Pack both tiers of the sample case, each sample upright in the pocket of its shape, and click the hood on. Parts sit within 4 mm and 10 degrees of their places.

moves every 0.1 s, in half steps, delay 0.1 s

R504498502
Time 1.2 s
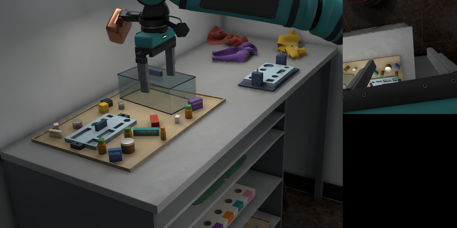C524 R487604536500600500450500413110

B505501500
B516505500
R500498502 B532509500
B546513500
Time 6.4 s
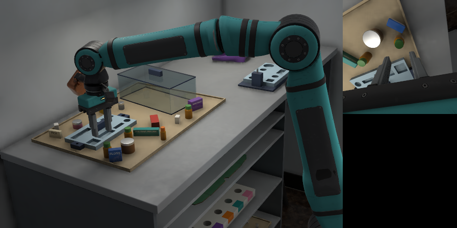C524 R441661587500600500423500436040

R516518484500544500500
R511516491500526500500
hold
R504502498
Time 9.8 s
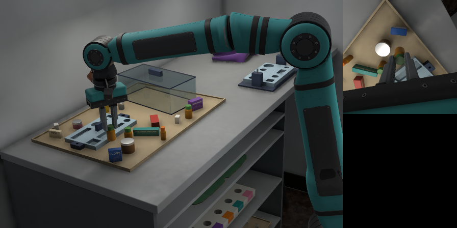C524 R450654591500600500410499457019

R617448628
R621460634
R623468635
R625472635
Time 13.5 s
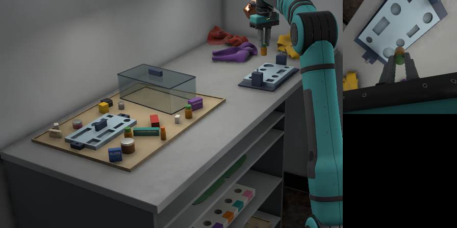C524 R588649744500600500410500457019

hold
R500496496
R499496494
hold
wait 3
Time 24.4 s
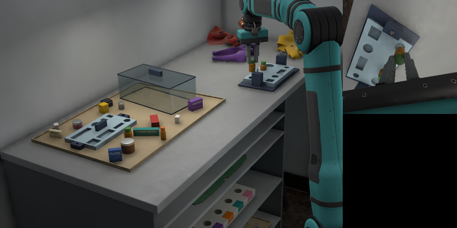C524 R573660722500600500402500482019

R500538496
R500528498
hold
R502508498
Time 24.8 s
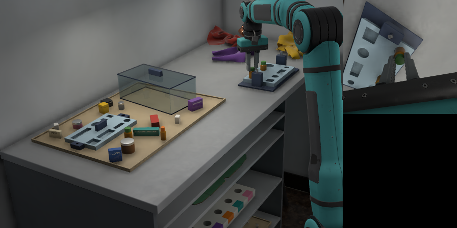C524 R573666722500600500402500482019

hold
hold
hold
R500498498500500500510
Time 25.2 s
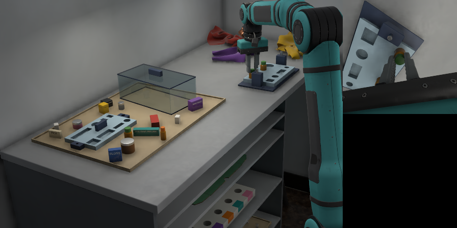C524 R573667722500600500402500482019

R500498498500500500506
hold
hold
hold
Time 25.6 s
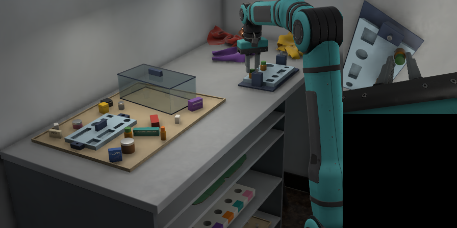C524 R573668722500600500402500482025

hold
R502482498500500500520
R500468496
R497446494
R490432485
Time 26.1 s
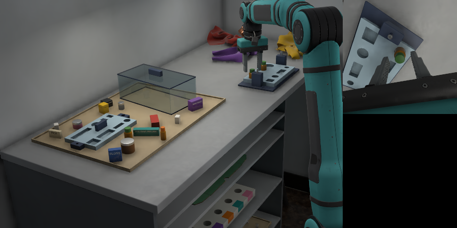C524 R573665722500600500402500482045

R468430463
R441434438
R409446407
R389456387
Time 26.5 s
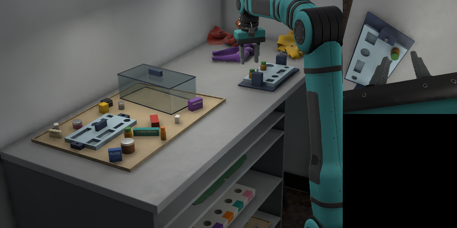C524 R568656717500600500402500482045

R375464373
R371472367
R369478365
R368482363500500502500
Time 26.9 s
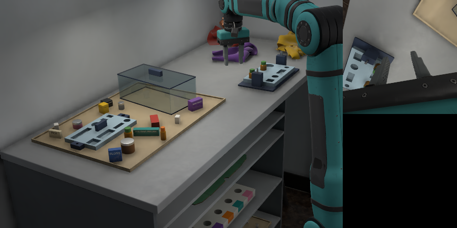C524 R550651699501600500402501481045

R366486364
R366490362
R366492364
R366496364
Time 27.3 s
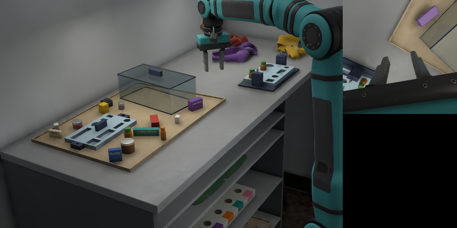C524 R527649677501600500402501482045

R366498364
R366500362
R364504362
R364504362
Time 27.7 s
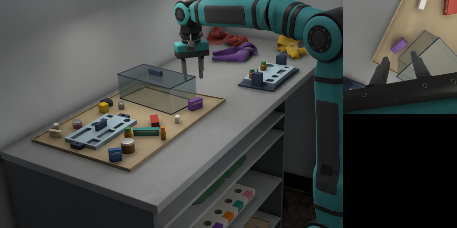C524 R507649657501600500402501482045

R364508362
R366510364
R366516364
R366520364
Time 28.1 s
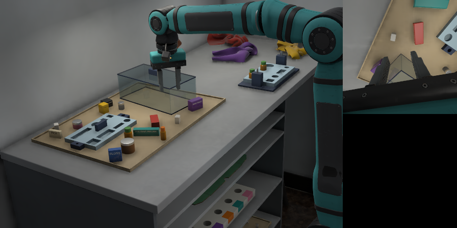C524 R490650639500600501402501482045

R366526364
R369534367
R380544378
R396552395
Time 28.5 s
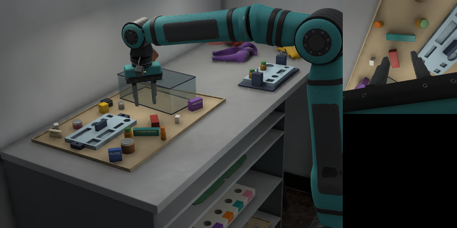C524 R468655618500600501402501482045

R425552422
R452548451
R477532474
hold
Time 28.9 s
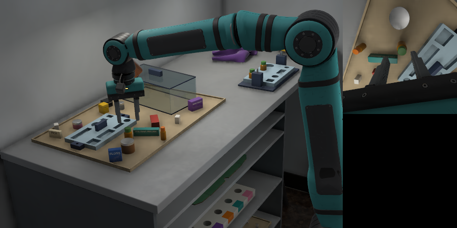C524 R458663608500600500402500482045

hold
hold
hold
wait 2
R502498502
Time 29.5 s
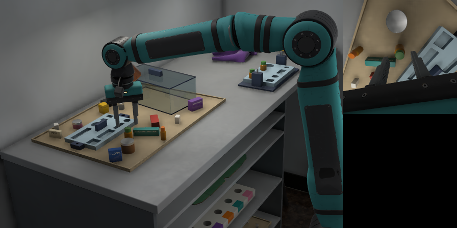C524 R457664607500600500402500482045

hold
hold
R502518502
R502538502
R502554500
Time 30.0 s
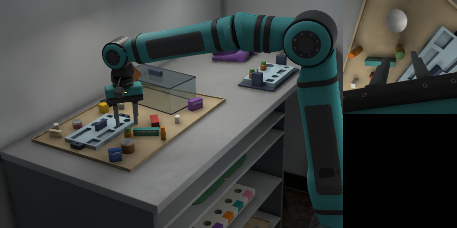C524 R457665608500600500402500482045

R502554500
R502544500
R502530500
R502516500
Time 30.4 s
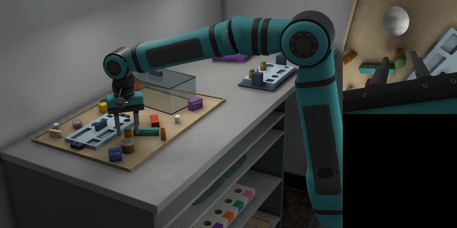C524 R457673608500600500402500482045

hold
hold
R502498500500500500475
hold
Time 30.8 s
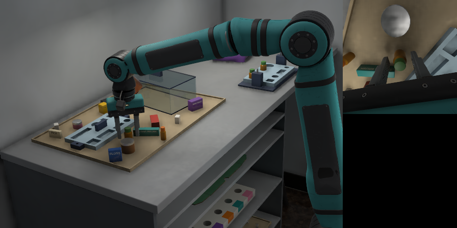C524 R457675608500600500402500482042

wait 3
R502498500500500500495
hold
hold
R502486500
R506470503
R522444518
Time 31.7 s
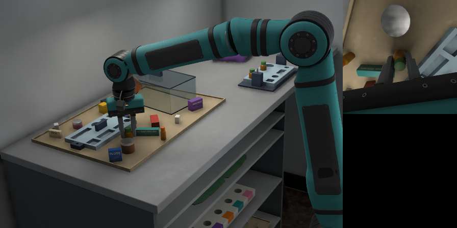C524 R457674608500600500402500482024

R544422533
R573410558
R597410578
R617420596
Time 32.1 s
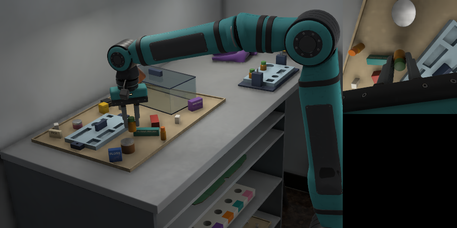C524 R464664613500600500402500481024

R630432604
R637444610
R639454614
R641462613
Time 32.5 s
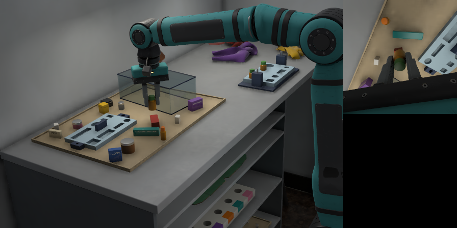C524 R482653628499600499402499482024

R641468615
R641474615
R643478615
R643480615
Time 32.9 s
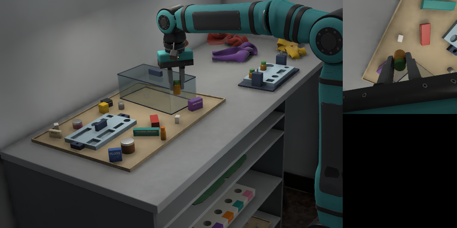C524 R500649643499600499402499482024

R643482615
R644486617
R644490617
R644492617
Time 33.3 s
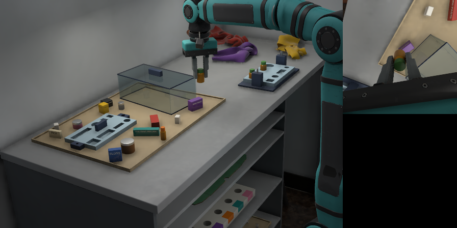C524 R524646663499600499402499482024

R644494617
R643496615
R644498617
R643500615
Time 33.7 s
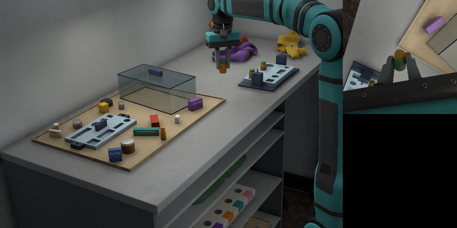C524 R545646680499600499402499482024

R645504615
R643508615
R643510615
R644514617
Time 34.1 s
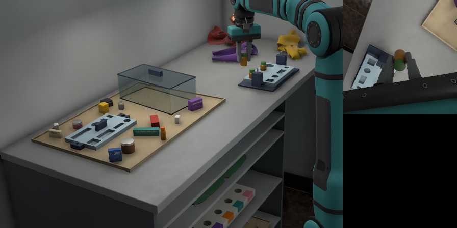C524 R566646697499600499402499482024

R641518615
R630524606
R615528592
R588528569
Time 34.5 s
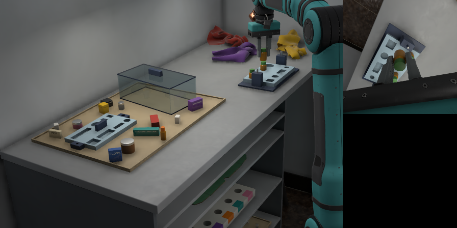C524 R586649714499600499402499482024

R559528546
R533520525
hold
hold
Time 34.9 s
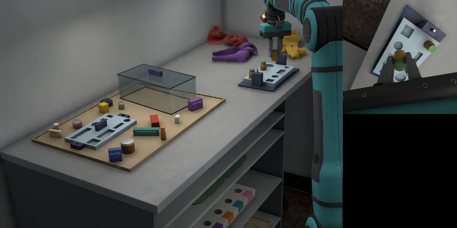C524 R596653722500600500402500481024

hold
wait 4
R500496496
hold
hold
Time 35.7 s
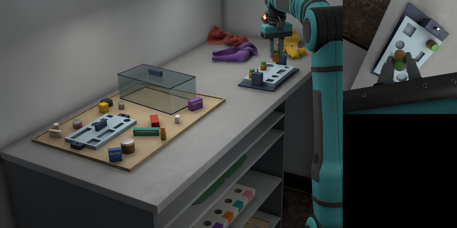C524 R596654722500600500402500482024

R500510496
R502526496
R502544496
R502556498
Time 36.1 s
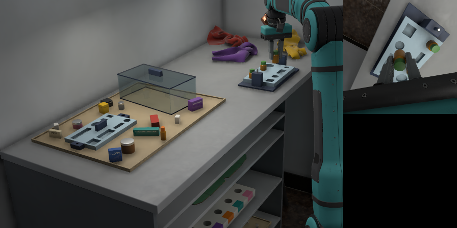C524 R596656722500600500402500482024

R500562498
R500564498
R500558496
R502550496
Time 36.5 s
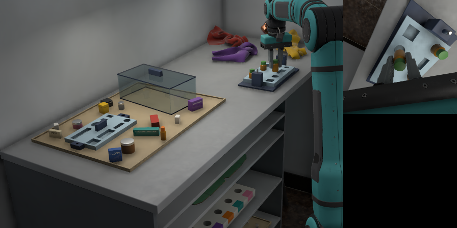C524 R596665722500600500402500482024

R502538498
R502528498
R500516498
hold
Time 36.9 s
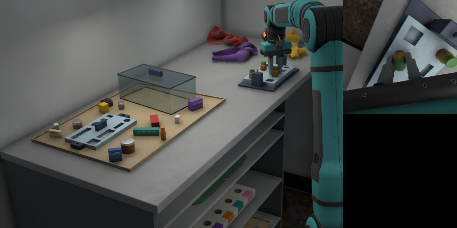C524 R596672722500600500402500482024

hold
hold
R502498498
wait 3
R500498498500500500510
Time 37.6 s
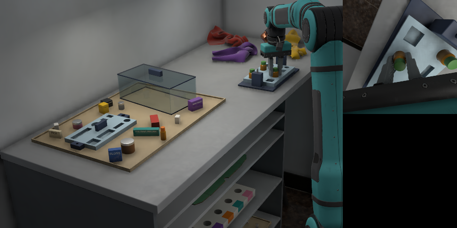C524 R596673722500600500402500482024

R500498498500500500506
hold
hold
hold
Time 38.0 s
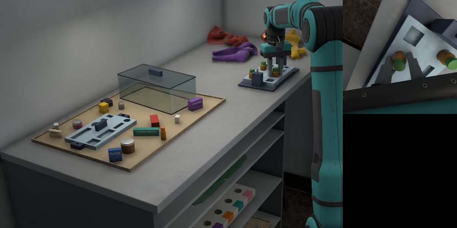C524 R596673722500600500402500482030

hold
R502482496
R502464496502500500540
R502434496
R498412496
R482406486502498502500
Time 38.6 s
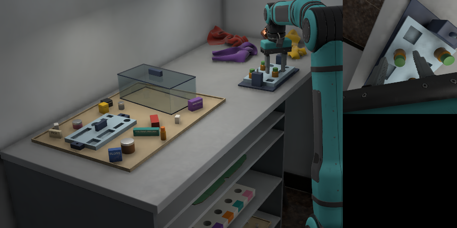C524 R596668722500600500402500482065

R461412470504494502500
R425426444508488501500
R393438419510484503500
R366454400513480505500
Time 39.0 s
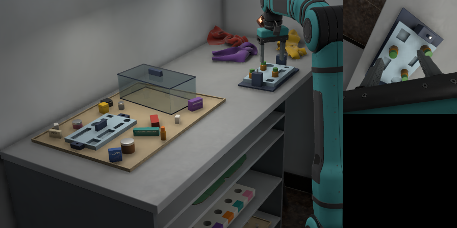C524 R587654716500600503403500477070

R353466391515478504500
R347478388515476506500
R345486386515476506500
R343494386515476508500
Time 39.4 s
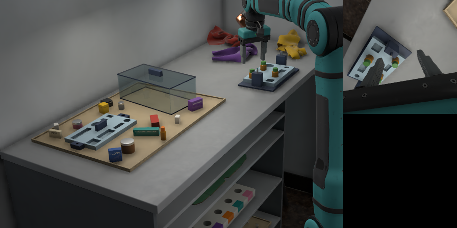C524 R568650702497599510405501467070

R343500386515476508500
R343508384515476508500
R344514384515476508500
R344526384515478508500
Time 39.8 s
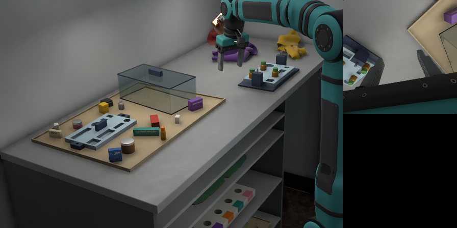C524 R544651686493598517410501456070

R349536388513478511500
R360552399511480511500
R382564412509482509500
R415566437507486507500
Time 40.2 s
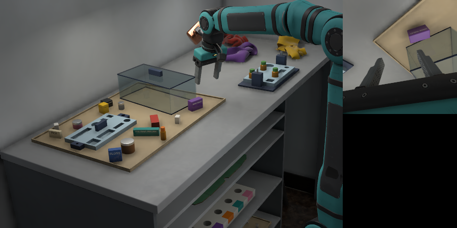C524 R520657668486596523416501446070

R449558459
R476538481
hold
hold
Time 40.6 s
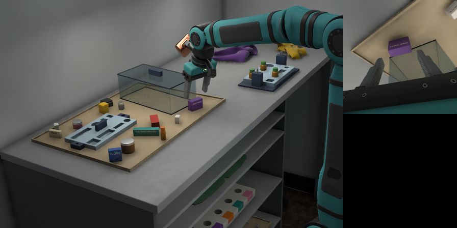C524 R513665664483596524418500442070

hold
hold
hold
R500514498500498500500
R500530498500494500500
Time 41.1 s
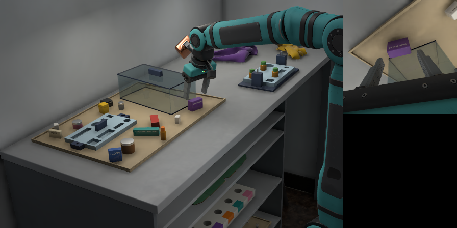C524 R513665664483596524418500442070

R500542498
R500542498
R502534498
R502524498
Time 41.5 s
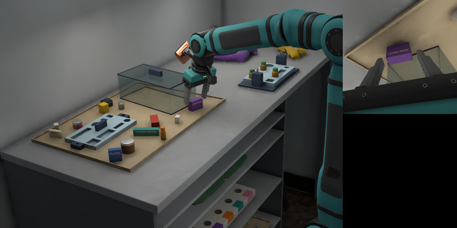C524 R513671664482596524420500440070

hold
hold
hold
R500498498500500500476
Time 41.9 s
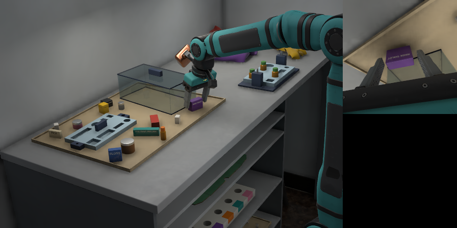C524 R513674664482596524420500440070

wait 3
R502498498
R502498498500500500495
hold
hold
R504486500
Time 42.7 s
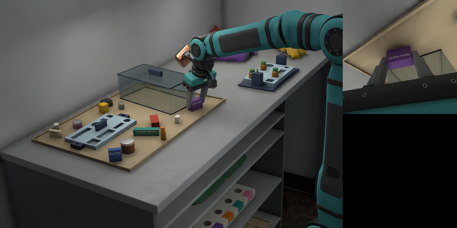C524 R513674664482596524420500440051

R508468503
R524442516500498500500
R544420533502494500500
R577410556500492500500
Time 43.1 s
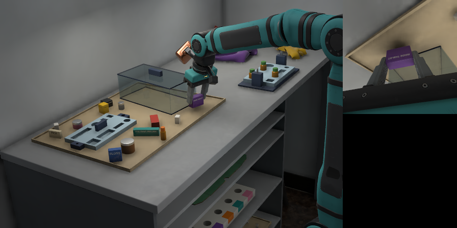C524 R515669665482596523420500440051

R603412577500488500500
R625424593500488500500
R636438604502486500500
R641452609502486500500
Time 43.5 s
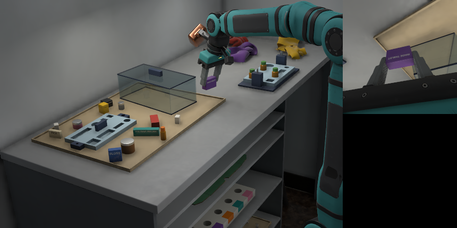C524 R532656678480596522424499435051

R645462611502486500500
R647470613502486498500
R647476613502486498500
R647482613500486498500
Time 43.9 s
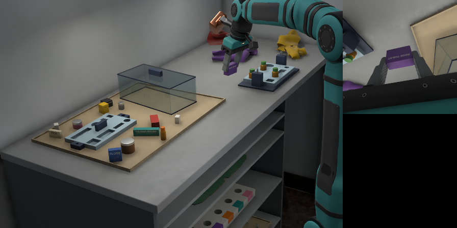C524 R553651695479595521429500429051

R647486613500484498500
R649490612500484500500
R649494612502484500500
R649500612502486500500
